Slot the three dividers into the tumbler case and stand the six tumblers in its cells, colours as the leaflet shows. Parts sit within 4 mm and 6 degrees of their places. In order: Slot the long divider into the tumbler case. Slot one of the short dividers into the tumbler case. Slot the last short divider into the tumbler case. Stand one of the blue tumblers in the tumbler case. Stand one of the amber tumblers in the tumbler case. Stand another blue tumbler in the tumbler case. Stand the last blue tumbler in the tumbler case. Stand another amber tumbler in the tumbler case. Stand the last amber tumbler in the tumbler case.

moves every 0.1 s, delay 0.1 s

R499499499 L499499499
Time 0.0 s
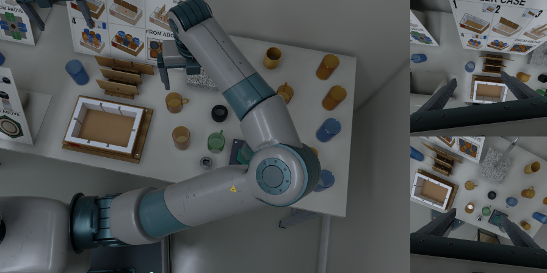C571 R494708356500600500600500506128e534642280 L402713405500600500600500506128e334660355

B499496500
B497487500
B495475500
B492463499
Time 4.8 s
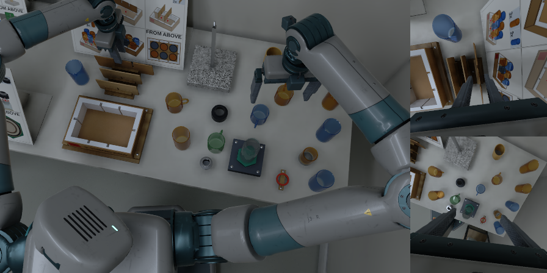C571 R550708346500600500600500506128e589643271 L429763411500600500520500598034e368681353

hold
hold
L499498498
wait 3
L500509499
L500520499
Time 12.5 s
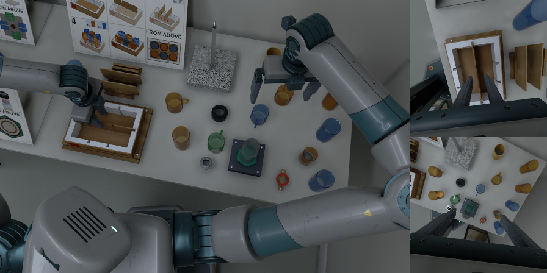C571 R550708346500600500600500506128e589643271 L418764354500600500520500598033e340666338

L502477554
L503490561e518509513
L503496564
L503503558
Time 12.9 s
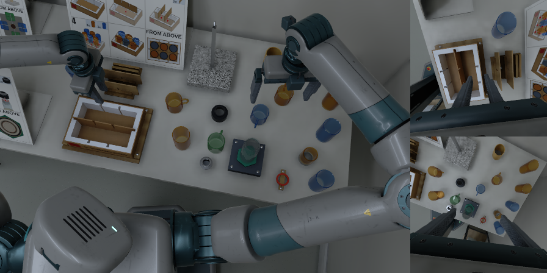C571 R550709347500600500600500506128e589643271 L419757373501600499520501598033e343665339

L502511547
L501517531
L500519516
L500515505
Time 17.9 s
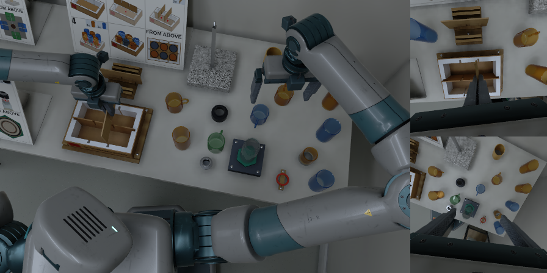C571 R550708346500600500600500506128e589642271 L427759356500600500599500486003e345672343

L499511498
L499508498
hold
hold
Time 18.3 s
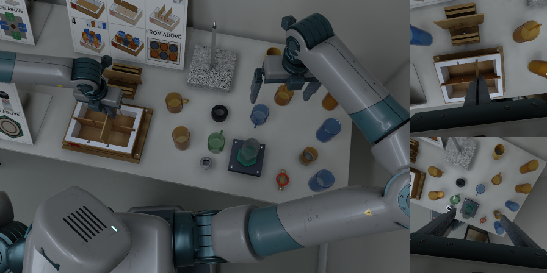C571 R550708346500600500600500506128e589642271 L427762356500600500598500481003e345675344

hold
L500502499500501499500
L500506499
L500510499
L499512499
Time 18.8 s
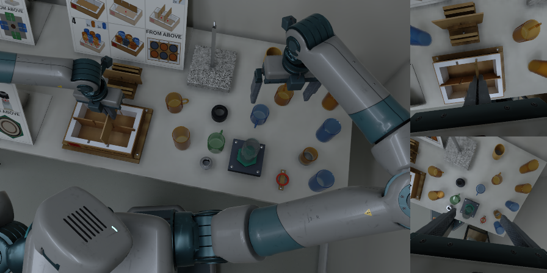C571 R550708346500600500600500506128e589642271 L427764356500600500598500480003e344676345

L499511499
L499510499
L499508499
L499506499
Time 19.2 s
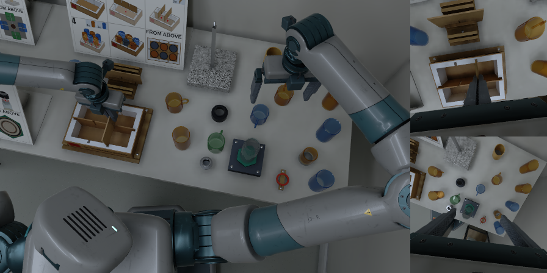C571 R550708346500600500600500506128e589642271 L427768356500600500598500480003e345679346

L499503499
hold
hold
hold
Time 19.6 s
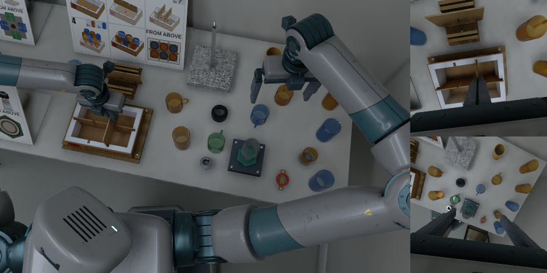C571 R550708346500600500600500506128e589642271 L427770356500600500598500480003e345680346

L499508499
L500516499e505509504
L500523499e505512505
L500523500
L499520499
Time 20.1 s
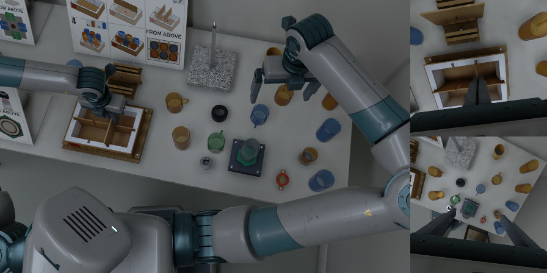C571 R550708346500600500600500506128e589643271 L427774356500600500598500480003e346682347

L499515499
L499509499
hold
hold
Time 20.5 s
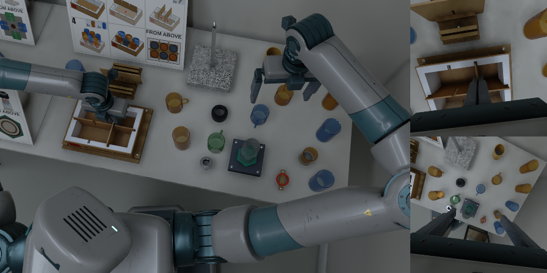C571 R550708346500600500600500506128e589643271 L427780356500600500598500480003e346686348

hold
L499500499500500500531
hold
hold
hold
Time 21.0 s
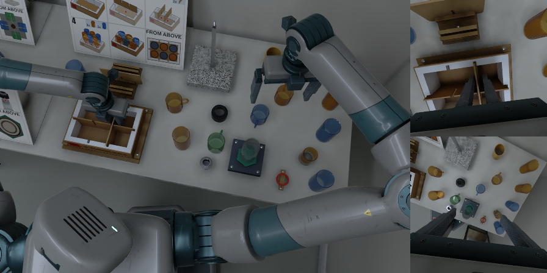C571 R550708346500600500600500506128e589643271 L427781355500600500598500480034e346687348

L499497499
L499487499
L499475499
L499465500500497500500
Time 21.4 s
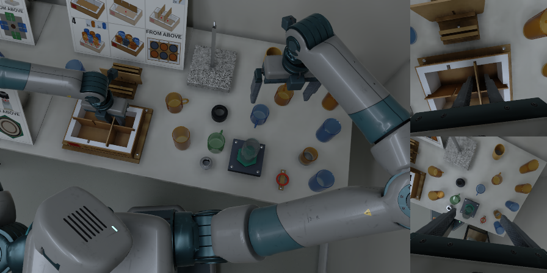C571 R550708346500600500600500506128e589643271 L427779356500600500598500480034e346686348

L499461500500493500500
L499464502500487500500e499476492
L499470503500482500500
L499476507500478500500
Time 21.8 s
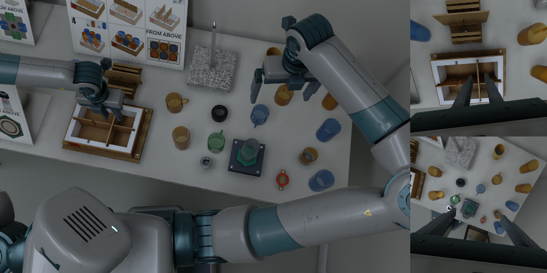C571 R550708346500600500600500506128e589643271 L427766356500600500600500490034e345678345

L498479510500477500500
L498482514500477500500
L497485517500477500500
L497488521500477500500
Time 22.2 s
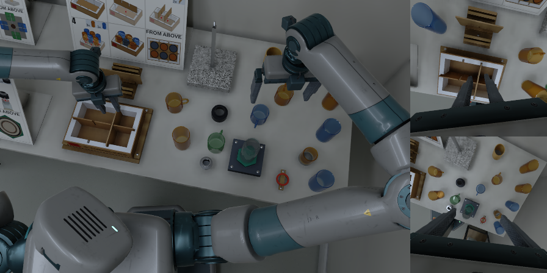C571 R550708346500600500600500506128e589643271 L426759360500600500598500518034e345673343

L497491524500478500500e505494500
L497493528500478500500
L496495531500477500500
L496497532500477500500
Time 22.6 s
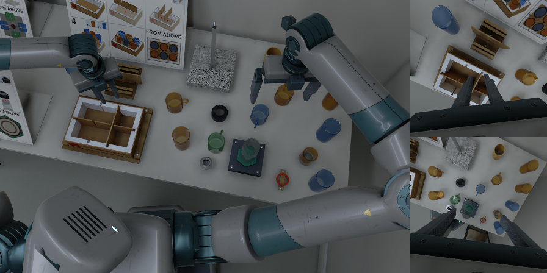C571 R550708346500600500600500506128e589643271 L425756370500600499589500545034e346671343

L496499532501477500500
L496499532501477500500
L496499532501477500500
L496499532501477500500e512501505
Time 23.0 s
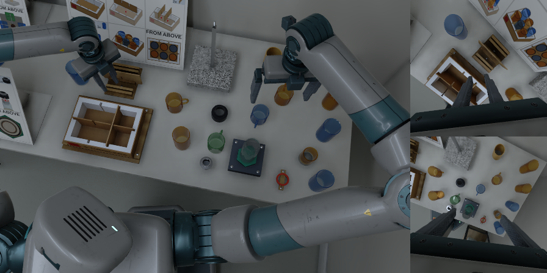C571 R550708346500600500600500506128e589643271 L424756381500600499573500568034e349671344

L495500533501478500500e513502506
L495501533501478500500e514503506
L496504531501477500500
L497507527501477500500
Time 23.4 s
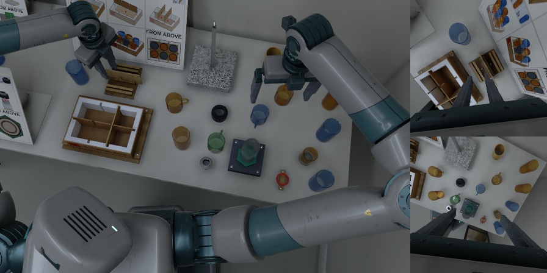C571 R550708346500600500600500506128e589642271 L423756393500600499552500586034e353672346

L497509521501478500500
L498511513501480500500
L498511507501484500500
L499512503500489500500
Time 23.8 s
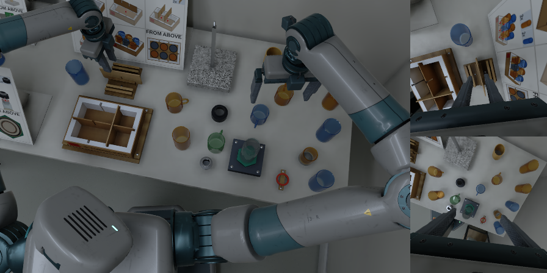C571 R550708346500600500600500506128e589643271 L422760400500600500527500596034e356674348

L499512500
L499509499500498500500
hold
hold
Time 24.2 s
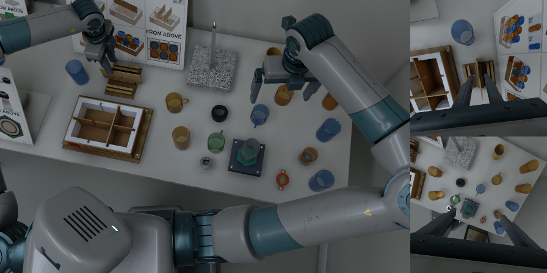C571 R550708346500600500600500506128e589643270 L422764401500600499520501598034e357677349

hold
L499509499
L500520499501500499500
L500530499
L500532499e503517506
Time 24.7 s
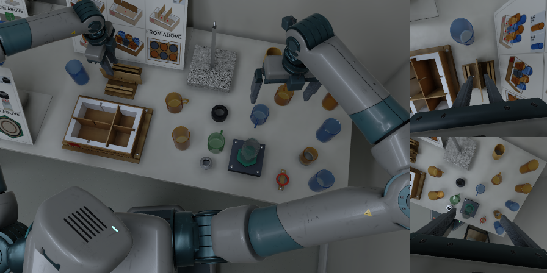C571 R550708346500600500600500506128e589643271 L422767401500600500520500598034e357678350

L499531499
L499526499
L499517499
L499507499
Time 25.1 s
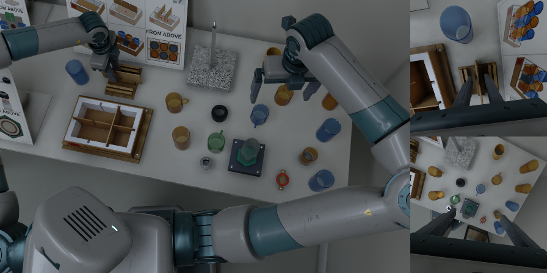C571 R550708346500600500600500506128e589643271 L422778401500600500520500598034e357684351

hold
L499500499500500500466
hold
hold
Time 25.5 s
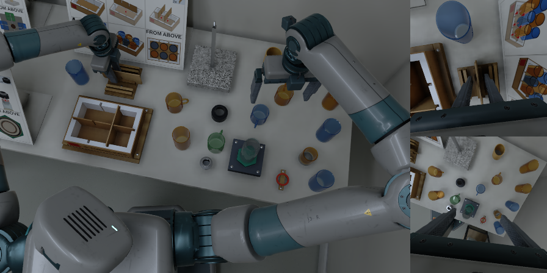C571 R550708346500600500600500506128e589643271 L422780401501600500520500598022e357685352

L500499499
hold
hold
L499499499
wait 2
R506505492500498500460 L499488499
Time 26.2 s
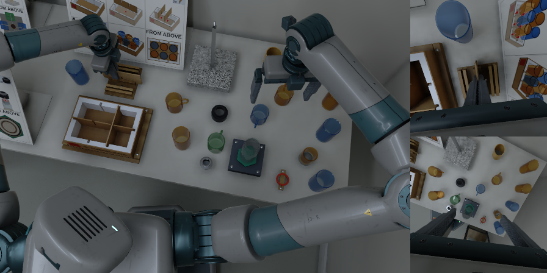C571 R550708346500600500600500506128e589643271 L422780401500600500520500598002e358685352

R515513484500495500460 L499476499
R526522474500492500460 L499467498500506500500
R533528467500491500500 L500467497500512500500
R533529466500490500500 L499472496500515500500
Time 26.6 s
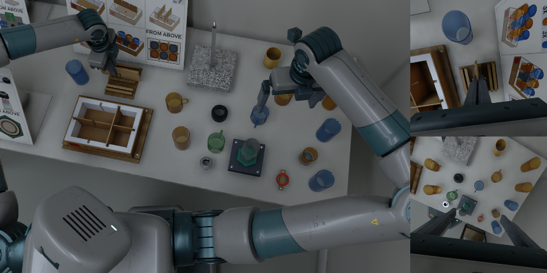C571 R556714341499600500599501512128e595649266 L422772401501600500524499597002e357682351

R531528469500490499460 L498478495500516500500
R528526471499491499487e518542475 L496481494500516500500
R527525472499491498500e506518467 L496483493500516500500
R528525470499491498500e496497458 L496484491500516500500
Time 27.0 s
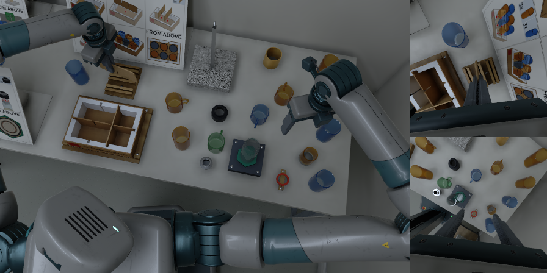C571 R568724330499600501597501524082e606670257 L422764400501600500542500591002e355679349

R531527467499491498500e491489452 L496484488500518500500
R535531464500491499500e490495451 L495484485500520500500
R538535462500491500500 L495485483500521500500
R538538463500490500500 L494486480500522500500e489491493
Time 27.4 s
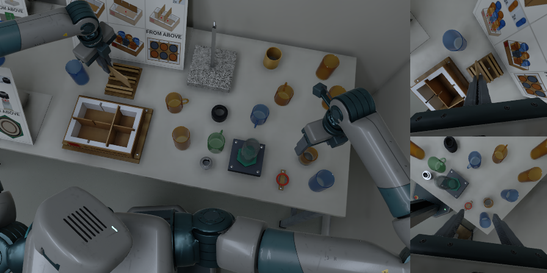C571 R579735319500600500594500535082e604669240 L421759396501600501562499579002e352676347

R536541465500489499500 L493489477500522501500
R532543468500488499500 L492491474500522500500
R524541474500488499500 L491493471499522500500
R515535483499489499500 L490495469499522500500
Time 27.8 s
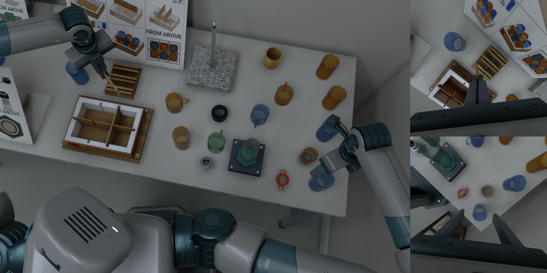C571 R592750308499600500588501547082e601671224 L419755388500600501581499559002e347673344

R507525491499491499500 L490497468499522500500
R503513496 L490499467500522500500
L491499466500522500500
L490499466500522500500e483498490
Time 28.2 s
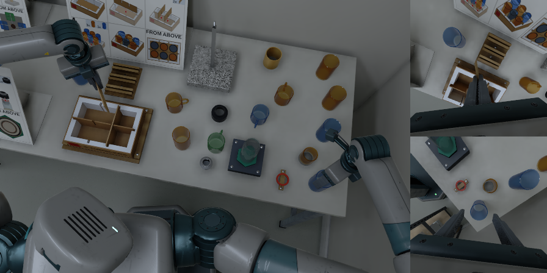C571 R595758305499600500583501556082e600673222 L415755377501600501594499535002e340673341

L490500465499522500500
L490502466499522500500
L491505469499522500500
L493509475500522500500
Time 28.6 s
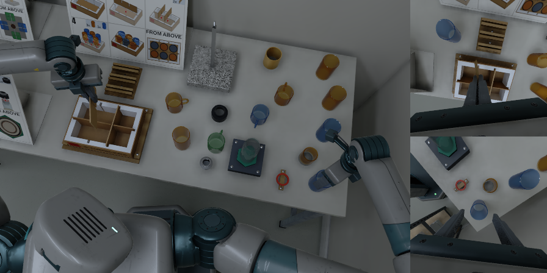C571 R595758304500600500583501556082e600673221 L412755365501600501600499508002e333673337

L495511482500520500500
R499499499 L497511489500517500500
L498512494499513500500
L499513497e501506503
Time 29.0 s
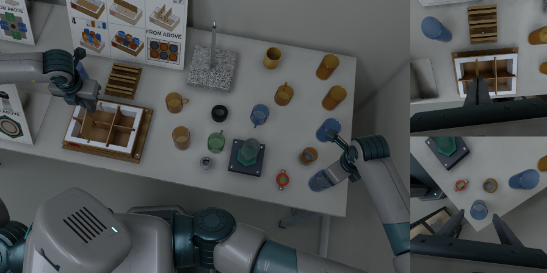C571 R595758304500600500583501556082e600673222 L411759359501600500599499485002e330676336

L499511499500503500500
hold
hold
hold
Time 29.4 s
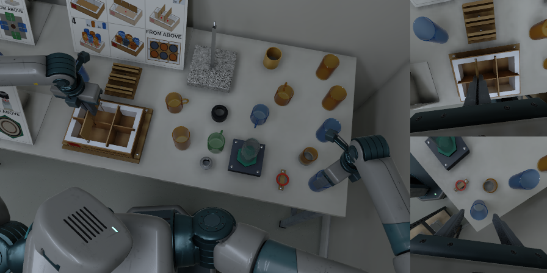C571 R595758304500600499583501556082e600673222 L411762359501600500598499480002e330677337

hold
hold
hold
R499498498
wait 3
L498503500
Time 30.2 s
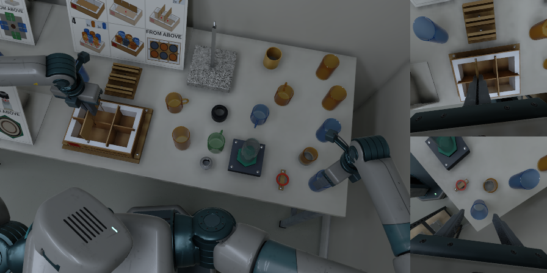C571 R595758304500600500583501556082e600673221 L411763359501600500598499480002e330677337

L498506500501500501500
L498510500
L499511499
L499511499
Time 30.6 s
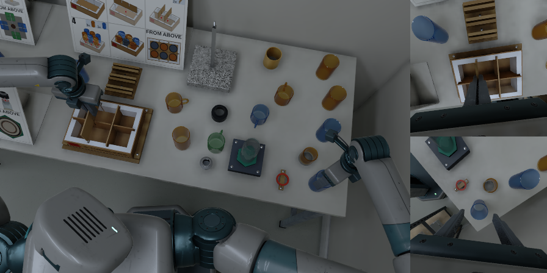C571 R595758304500600500583501556082e600673221 L410765359500600501598500481002e330678338

L499510499
L499508499
L499507499
hold
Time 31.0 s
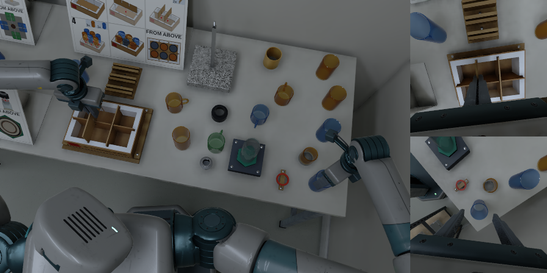C571 R595758304500600500583501556082e600673221 L411769359500600501598500481002e330681339

hold
hold
hold
R499506499501500499500 L499507499
R499514500 L499516499
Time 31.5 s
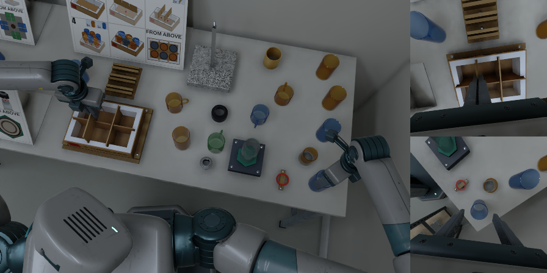C571 R595758304500600500583500556082e600673221 L410770359500600501598500480002e331682339

R499522500 L499523499
R500524501 L499524499
R499523500 L499520499e502511504
R499519499 L499515499e502507503
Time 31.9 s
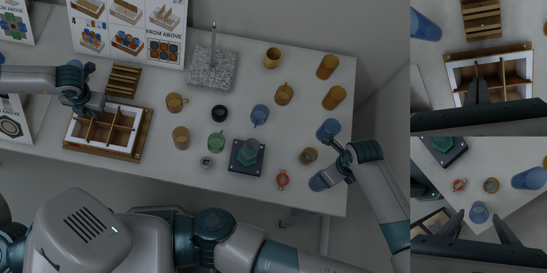C571 R595766305500600500583500556082e601674223 L410777359500600500598501481002e331686340

R499511498 L499509499
R499505498
hold
R499499500500500500460
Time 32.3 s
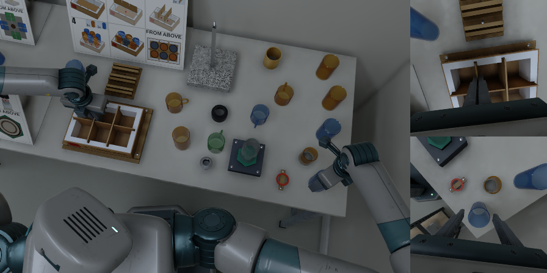C571 R595770304500600500583500556082e602675224 L410780359499600500598501480002e331688341

R499499500500500500460
R500498499500500500460
R499499499500500500490
R499499499500500500490
R499499499500500500490
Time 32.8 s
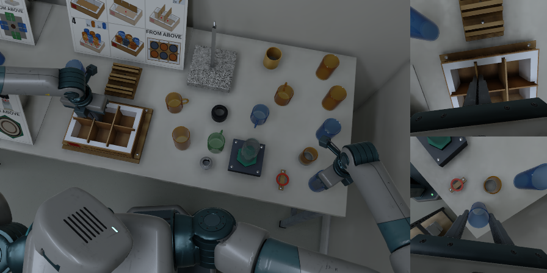C571 R595770305500600500583500556057e602675224 L410780359499600500598501480002e331688341

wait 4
L499500499501500499531
hold
hold
hold
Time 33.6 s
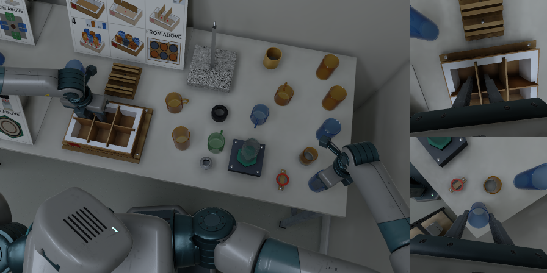C571 R595770305500600500583500556057e602675224 L410781359500600500598500480033e331688341

R499492499 L500493500
R499481499 L500483500
R499465500e496496494 L499469499
R498451502e496495494 L499458499
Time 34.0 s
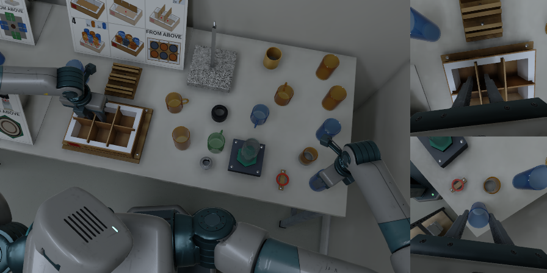C571 R595767305500600500583500556057e602675224 L411777359500600501598500480033e331687340

R495444510 L499449501
R490446523 L499443505
R485458537 L498442513e504470491
R480473550500500500500 L498444524e507472493
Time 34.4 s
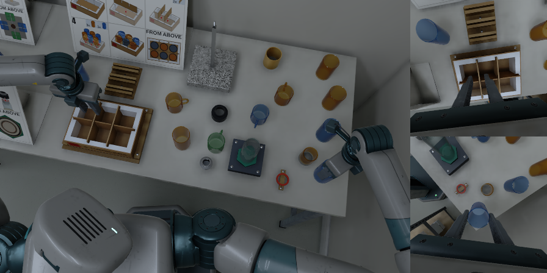C571 R593748310501600500583499556057e601673224 L410759360500600501598500480033e330678337

R476486557 L498452535e511479498
R474495560 L498464545e515490505
R474499554 L497477548e516498509
R476500542 L496488542e516502510
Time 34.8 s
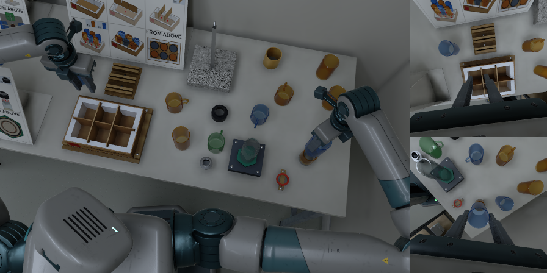C571 R585743330501600499583500556057e608680245 L410744374500600500598500480033e332670336

R478499532 L496496535e514504510
R479499525 L496499530
R480499521e500569555 L497500527e508504506
R483501517e496552546 L498501522e512505508
